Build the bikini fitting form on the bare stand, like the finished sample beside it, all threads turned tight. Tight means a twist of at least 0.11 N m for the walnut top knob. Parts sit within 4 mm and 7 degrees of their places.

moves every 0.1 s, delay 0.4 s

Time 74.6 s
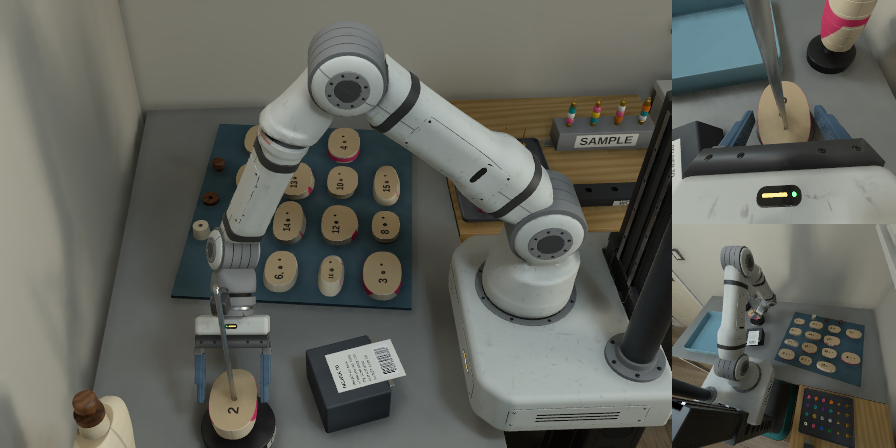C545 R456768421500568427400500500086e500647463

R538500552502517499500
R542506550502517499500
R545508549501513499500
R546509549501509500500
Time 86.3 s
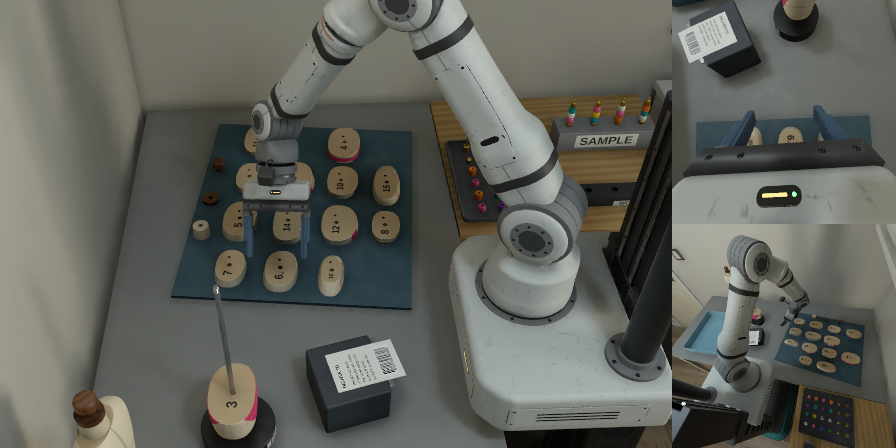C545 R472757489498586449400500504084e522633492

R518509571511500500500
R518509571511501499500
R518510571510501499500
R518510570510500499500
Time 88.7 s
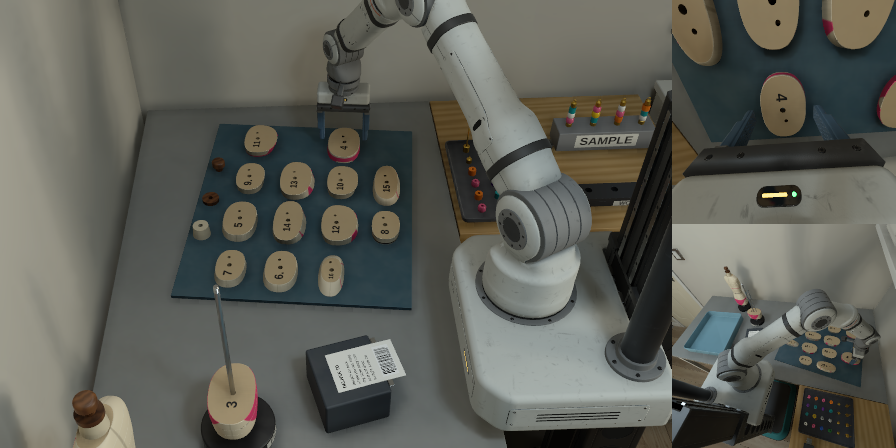C545 R500782600500600500400500506084e533661540

R500502500
R500501500
R500501500500501500485
hold
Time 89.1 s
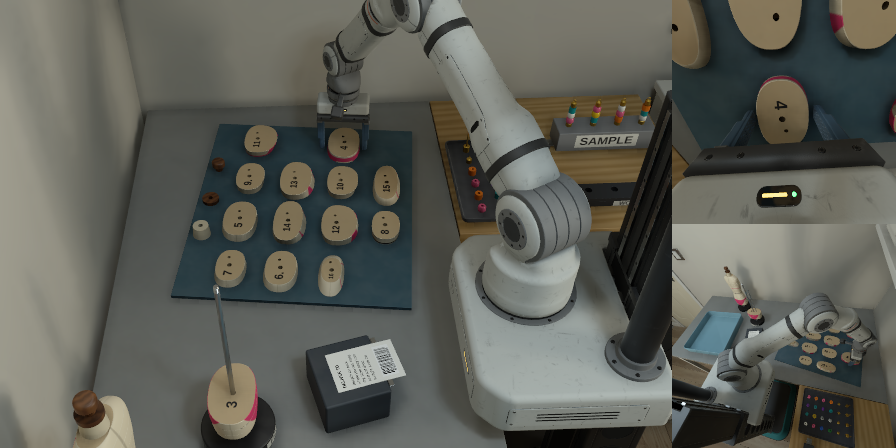C545 R500788600500600500400500506084e532665542

hold
hold
hold
hold
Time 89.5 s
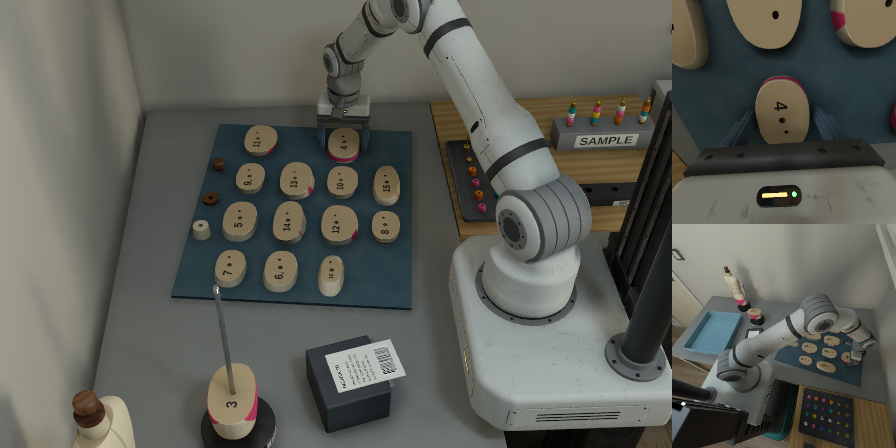C545 R500788600500600500400500507079e532665542

R500501500500500500496
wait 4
R500489499
R499477497500499500500
R495467489500495500500
R490467477500490500500
R482473461499484500500
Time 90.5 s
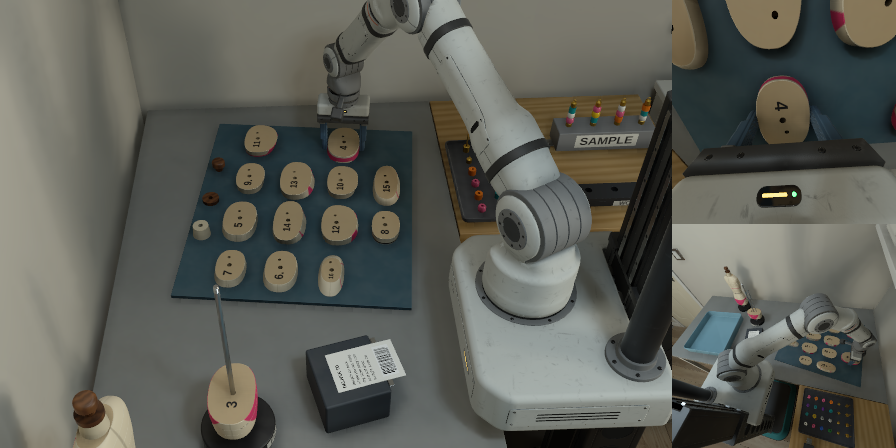C545 R500788600500600500400500507072e532665542

R477479448499480500500
R474483440499477500500
R473484438499475500500
R473486438499474500500
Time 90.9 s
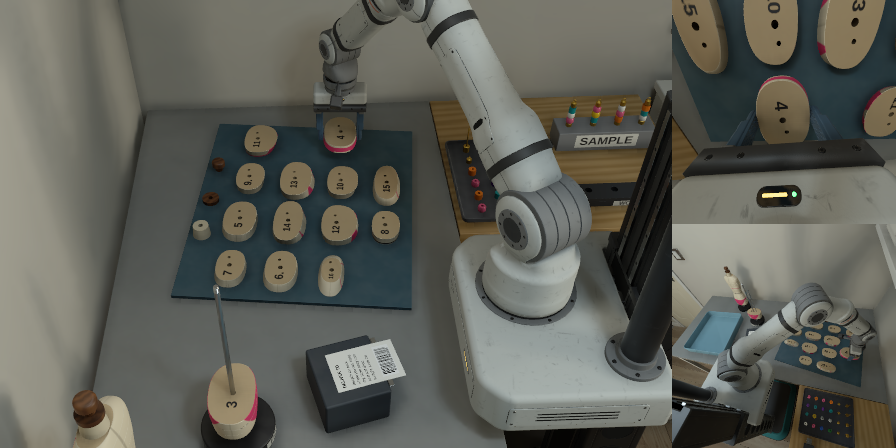C545 R498776594500600501400500498072e533656536

R474487438499474500500
R474489438499473500500
R474490437499472499500
R473493437499472500500
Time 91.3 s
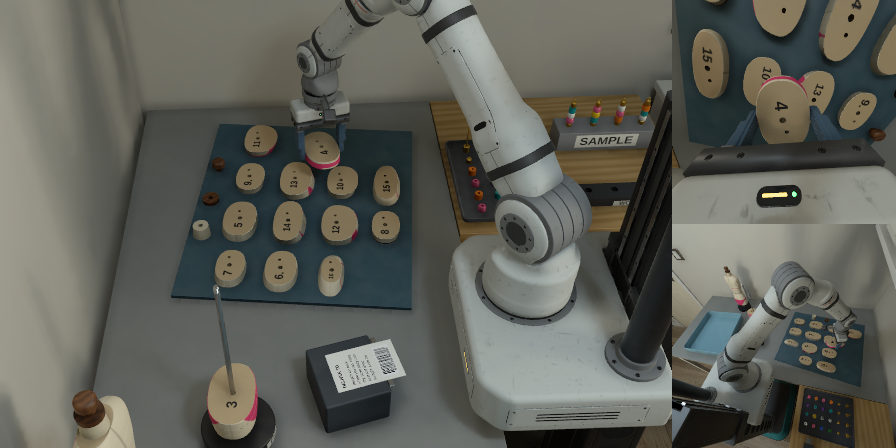C545 R487769569500600500406500465072e529645522

R473495437500471500500
R474497437500470500500
R474499436499469500500
R475502436499469500500
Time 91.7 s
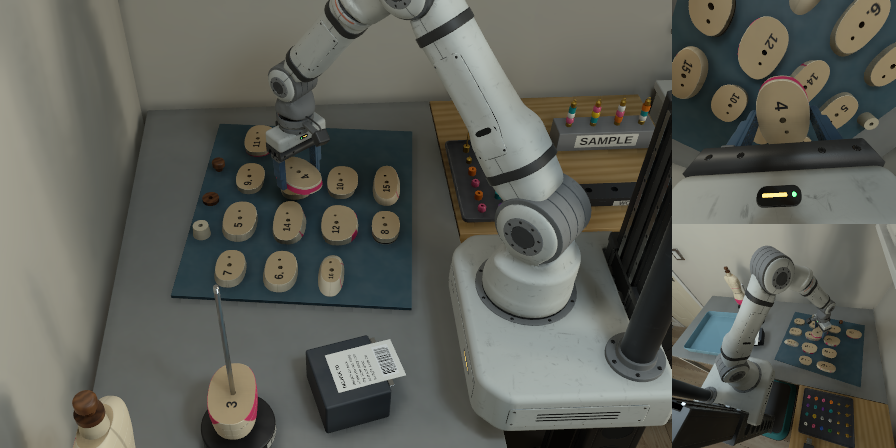C545 R476765544501600499427501432072e525638507

R475505437499468500500
R475508437500467501500
R475512437499466501500
R477517438499465501500
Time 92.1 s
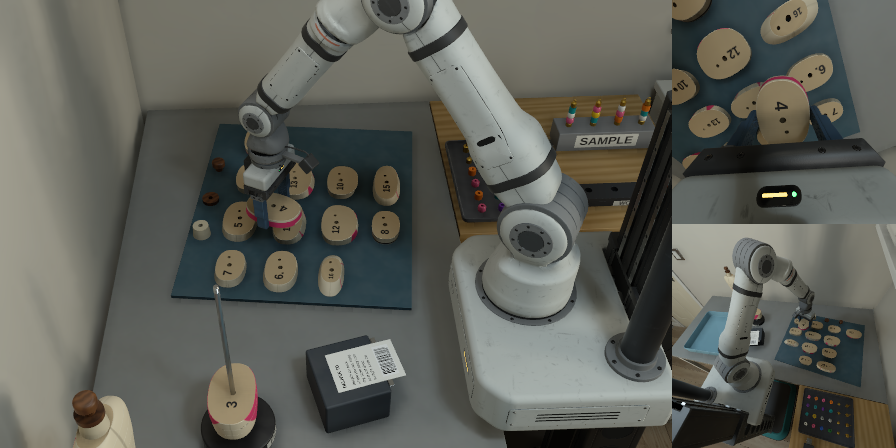C545 R466764518502600500462500408072e520635493

R478521441499465501500
R482525450500470501500
R486529461499477501500
R491532475499485500500
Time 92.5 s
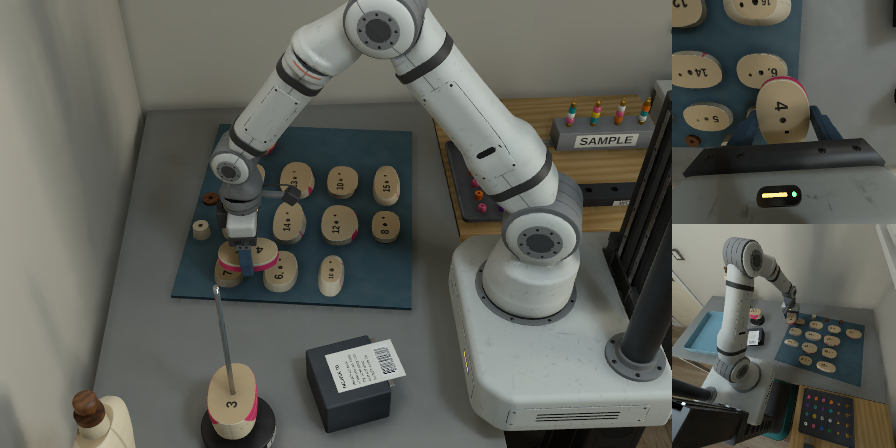C545 R456768492501600500508500400072e513636480

R495532486499491500500
R497526494500496501500
R499519498500498501500
R500510500
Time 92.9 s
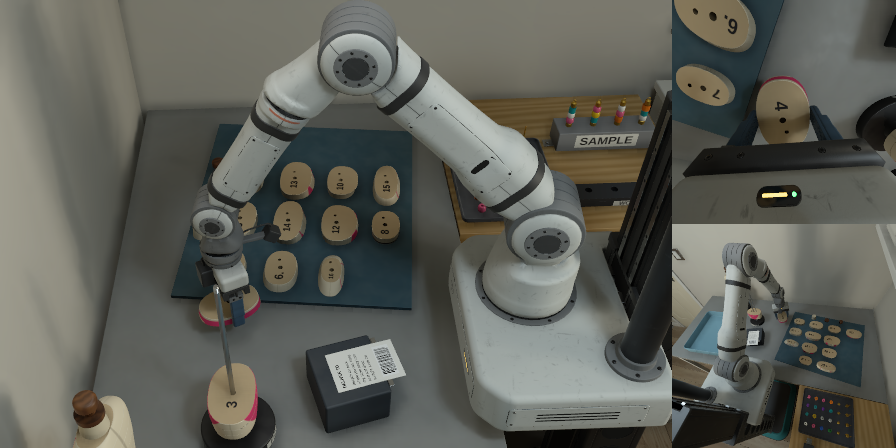C545 R449779472500600500546500411072e504643470

hold
hold
hold
hold
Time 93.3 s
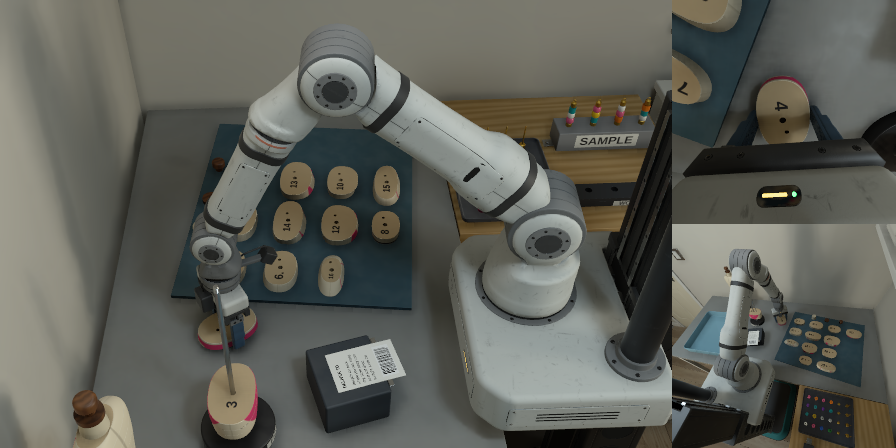C545 R448789470500600500552500414072e497651468

R501500500
R501502500
R500505500
R500506500
R500506500
R500500500
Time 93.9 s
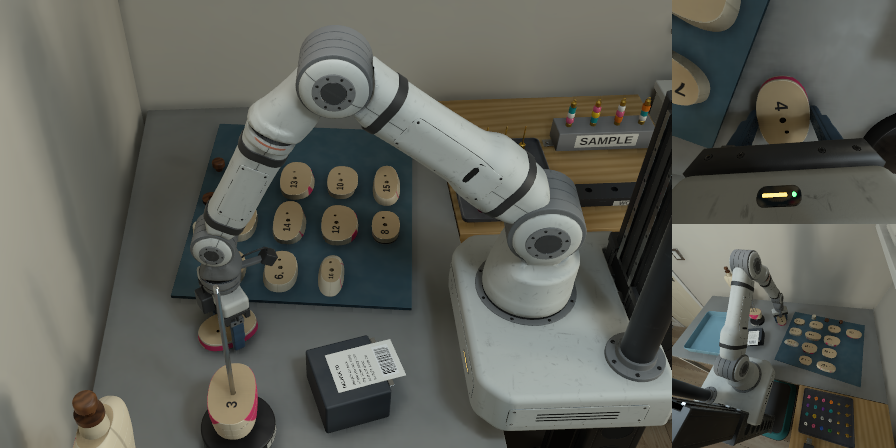C545 R448789470500600500551500414072e497651468

hold
hold
hold
hold
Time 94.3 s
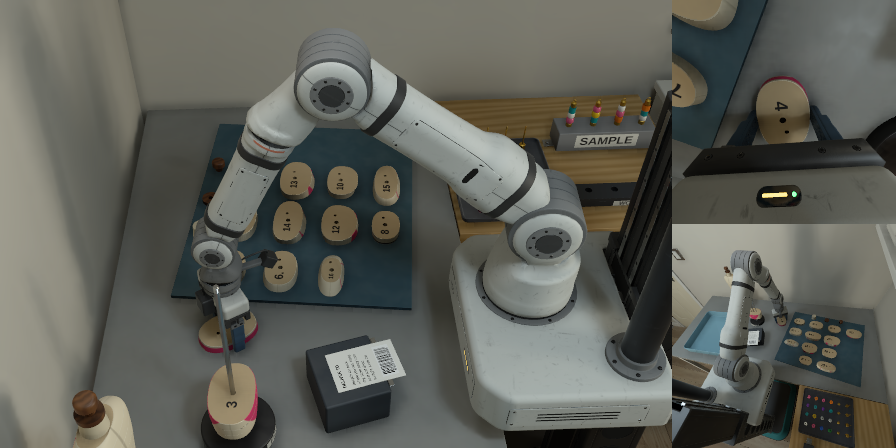C545 R448790470500600500551500414072e496652468

hold
R501500500500500500511
hold
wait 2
R500499500500500499500
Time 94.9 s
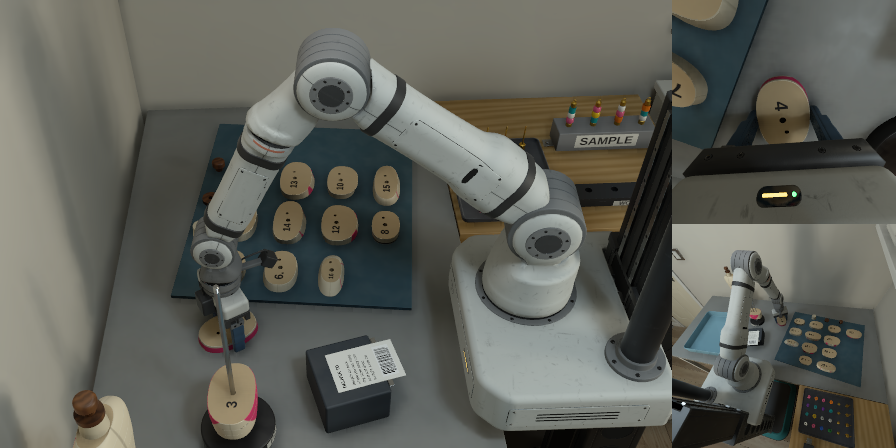C545 R448790470500600500551500414072e496652468

R501497500503500494500
R503494501507500488500
R504494503511500482500
R505495504514500477500
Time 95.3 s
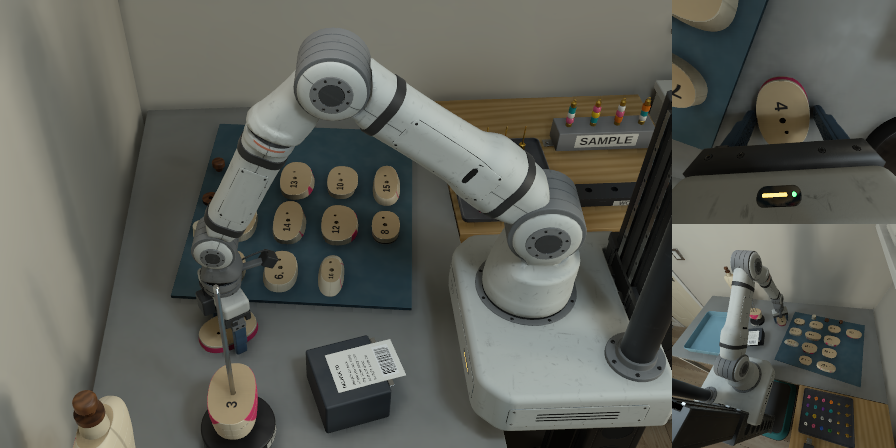C545 R448790470500600500551500414083e496652468

R504497503516500474500
R501498500516500473500
R500498499515500474500
R500498500514500477500
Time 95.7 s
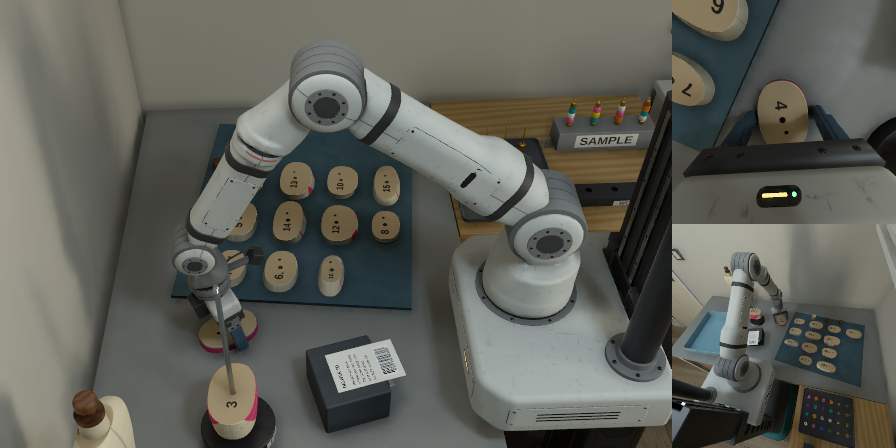C545 R450788471519598511551500414083e494655465

R500499500511500482500
R500499499507500488500
R500499499503500493500
hold
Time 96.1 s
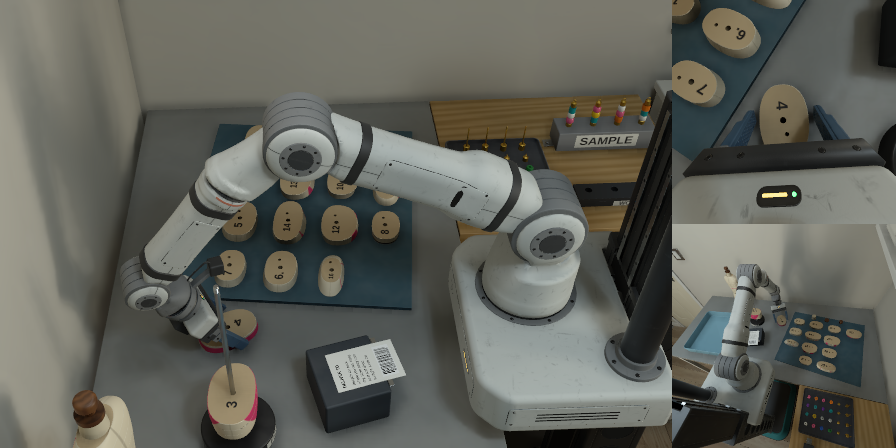C545 R450787471552580531551500414083e484671458

R500500500
hold
hold
R500504500
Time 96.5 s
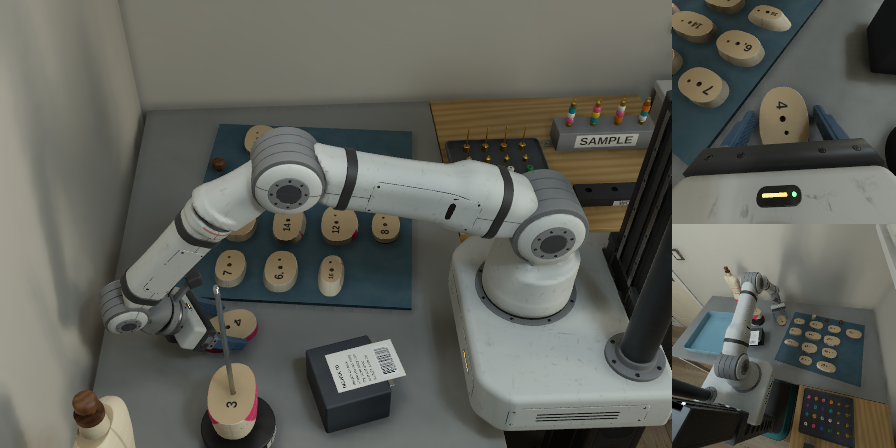C545 R450787471563568537551500414083e480683455

R500507500500499500485
R500506500
hold
R501502499
hold
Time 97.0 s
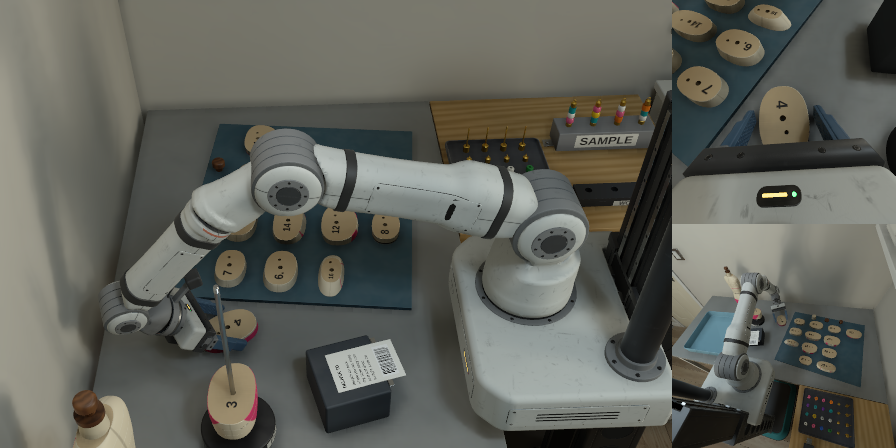C545 R450788471563568537551500414083e480684455

hold
R501491500
R501478500499501500500
R503462499500505501500
R505453497500511501500
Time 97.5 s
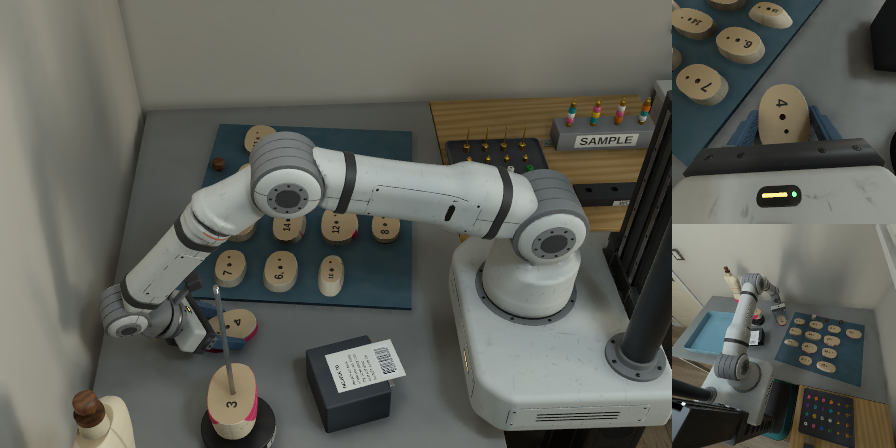C545 R449788471563568538552500414072e479685455

R509444494499520501500
R513438492499528501500
R515435491499533501500
R514434490499535501500
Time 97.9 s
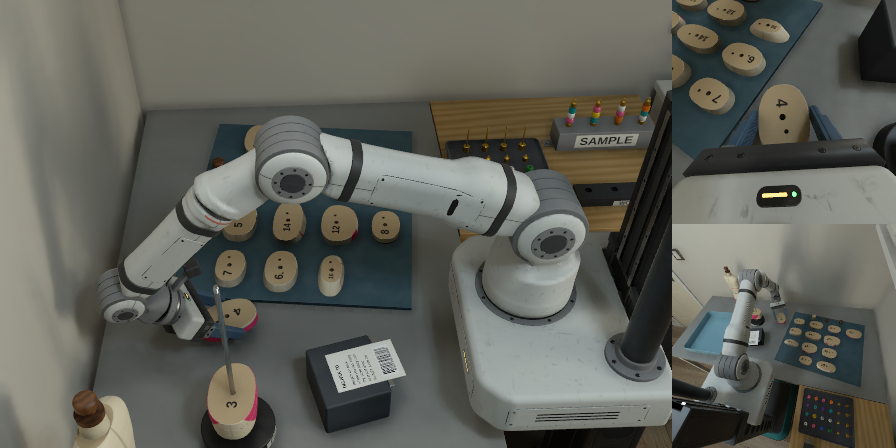C545 R450778470564569535548500412072e481679456

R512434489498535501500
R511434488499536501500
R510435486499537501500
R508436486499537501500
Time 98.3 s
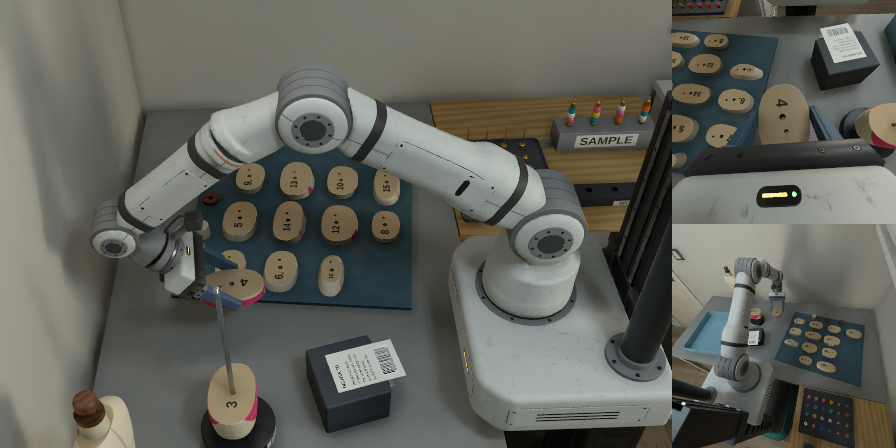C545 R455754467571571507511500401072e489662462

R505438485499537502500
R503440484500537502500
R500445483500537501500
R496450481500537501500
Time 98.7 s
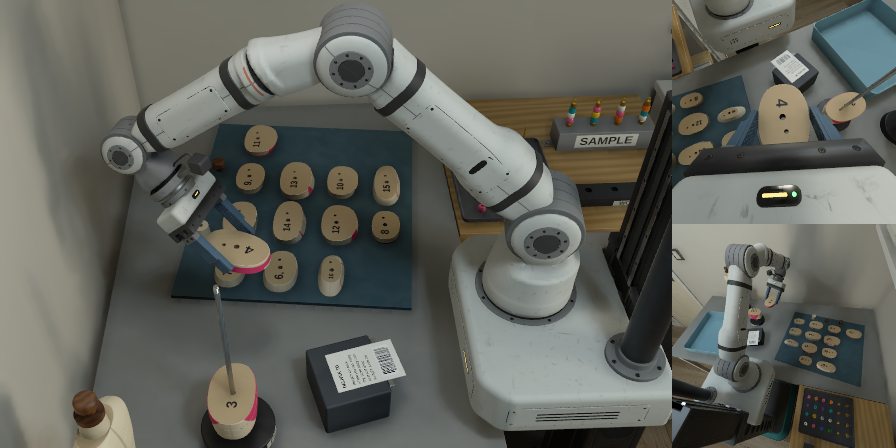C545 R460727462563572471461498408072e503645470

R491460478499536501500
R487469473499534502500
R483483464499533502500
R483493454499530501500
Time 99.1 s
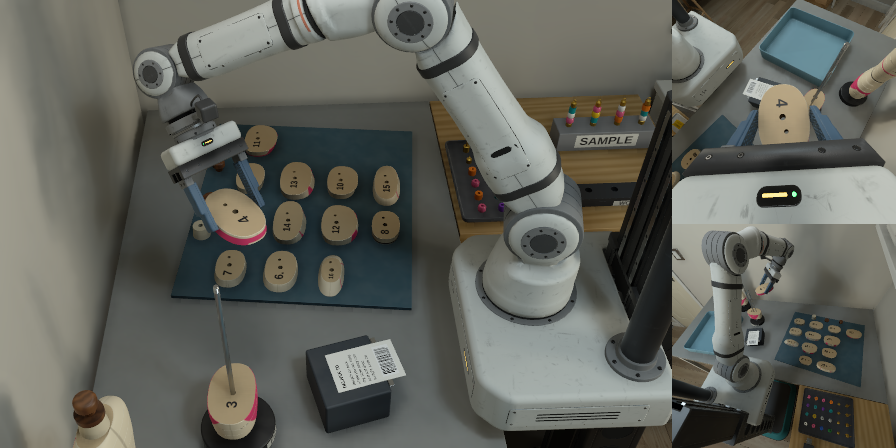C545 R461704455539573444420496440072e521630474

R492501448499521501500
R501506448500512501500
R507509456
R508511466
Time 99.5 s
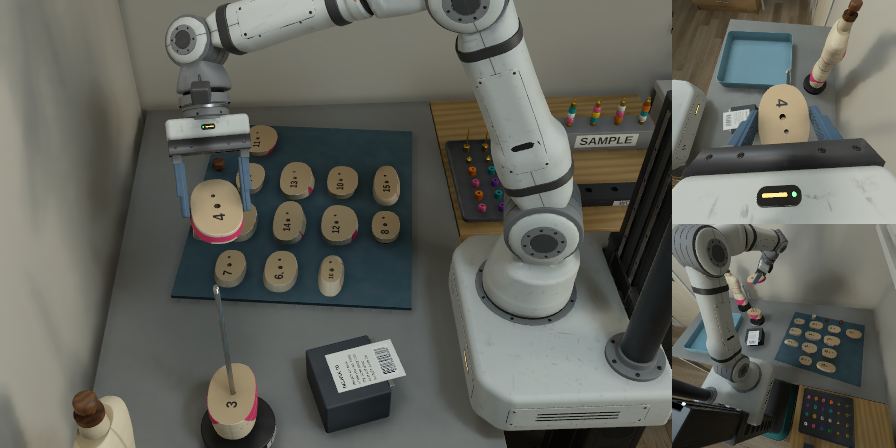C545 R455693443506573432401494484072e537621471

R506511478
R504510487
R502506494
R501502498
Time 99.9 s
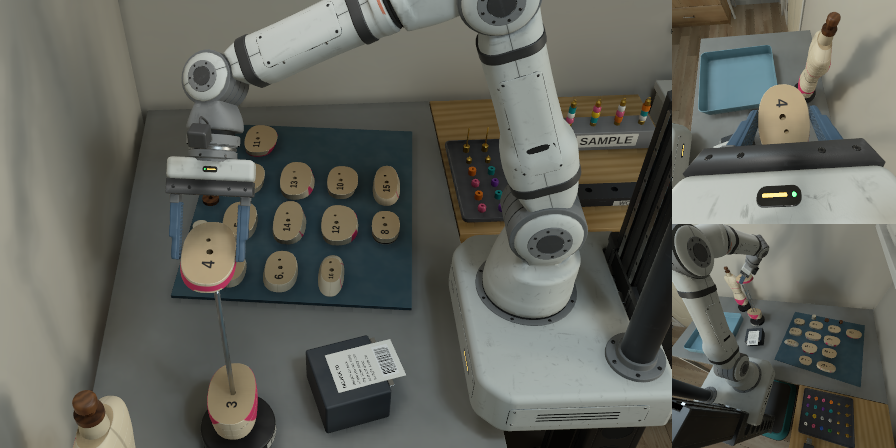C545 R455695423495573432400493500072e544618465

R501500500500500500500
hold
R500500500
R500501499
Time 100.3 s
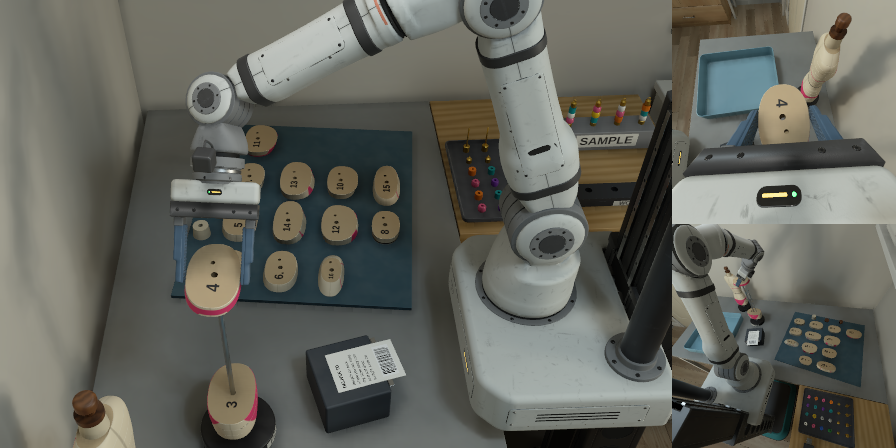C545 R457699418495573432400493499072e544618463

R500502498
R501506498
R501509499
R501511500
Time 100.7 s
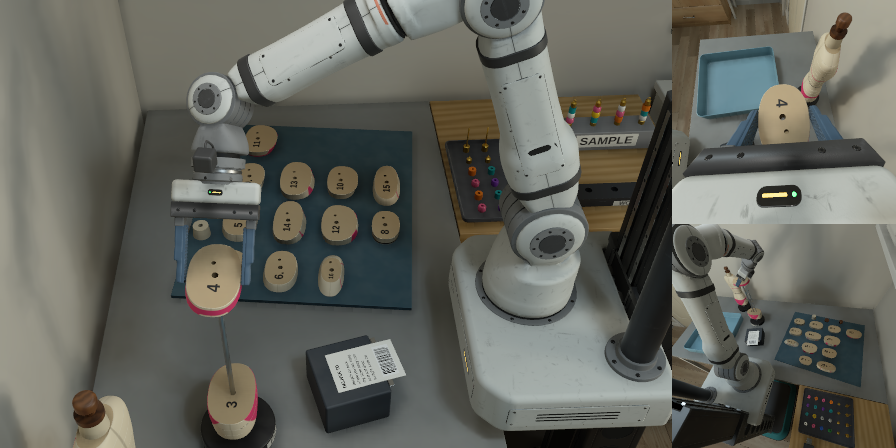C545 R457699418495573432400493499072e544618463

R500512500499500499500
R500515500496500496500
R500519500493499493500
R500523501494499494500
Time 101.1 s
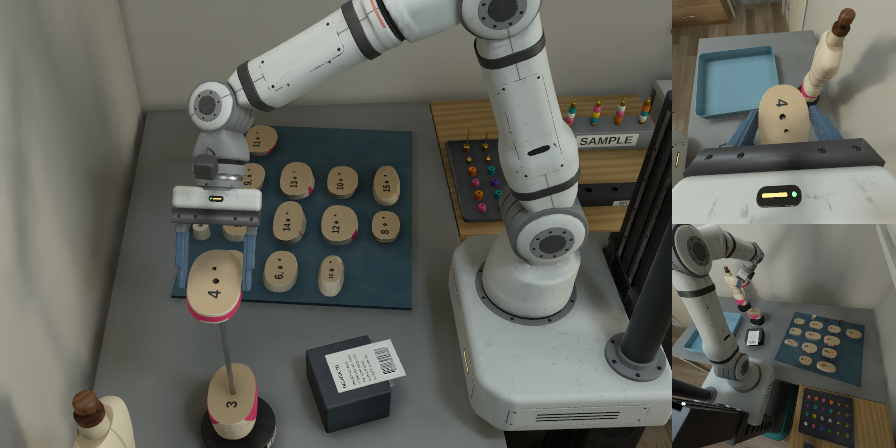C545 R457701418495573432400493499072e543619463

R500526501
R501533500
R501541500
R500546500
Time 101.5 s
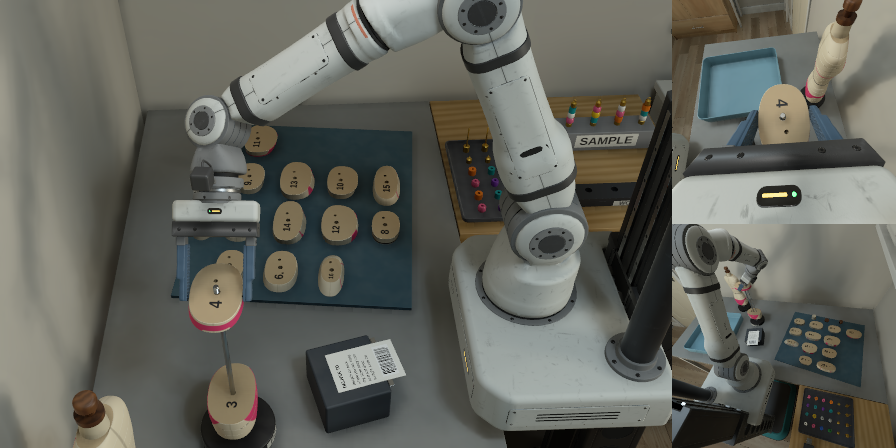C545 R457708418500569427400499499072e538621463

R500547500
R500546500
R501546501
R500546501
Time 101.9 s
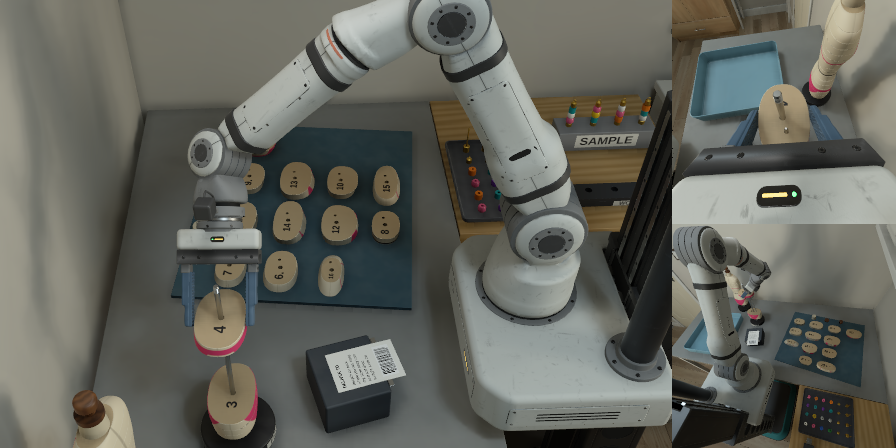C545 R457723418501568427400500499072e530624463

R500546501501501500500
R500546500
R501543500
R501530500
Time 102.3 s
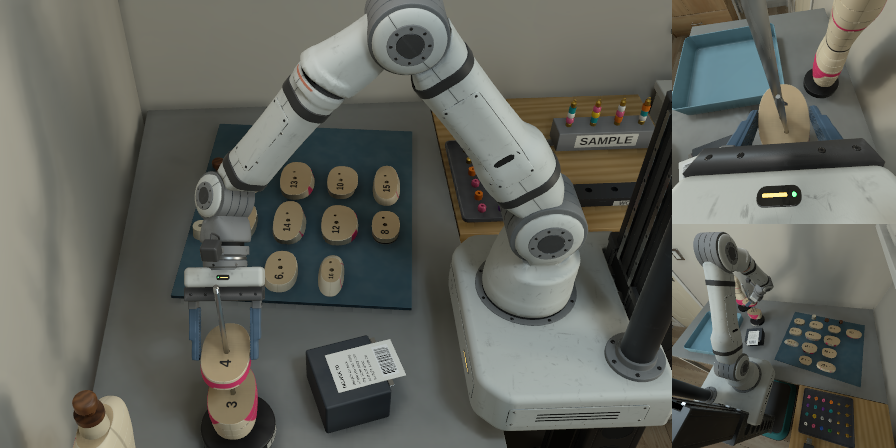C545 R457742418501568426400500499072e518631463

R500515501
R501504501
hold
hold
